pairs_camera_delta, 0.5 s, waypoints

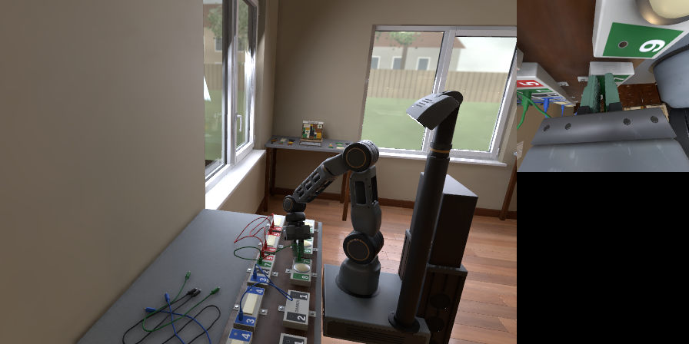R 153 312 1189, 5 97 -25, 99 -1 16, 11. Base. Camera 677, 4 -96 -29

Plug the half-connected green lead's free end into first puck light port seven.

position x=+0 y=+0 z=+0 rotation rx=+1.1 ry=+0.2 rz=+0.0 grip=+10 | base forward=+0 left=+0 turn_left=+0.0
